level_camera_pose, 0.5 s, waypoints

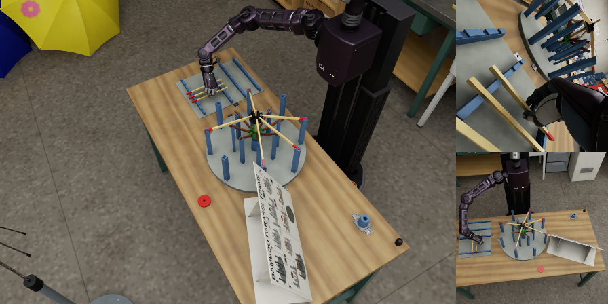R -161 1294 1292, -25 96 -13, 47 0 -88, 3, tips 13 30 104, 20 45 106, 5 46 105, -8 34 53, -18 33 48. Base. Camera 1310, -5 81 59, 100 6 0
R460823573475596487547500412003t500500500i500500500m500500500r500500500l500500500 B500500500

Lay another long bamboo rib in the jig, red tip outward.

R461815571475596487548500412000t501504499i499496499m500499499r500501499l500501499
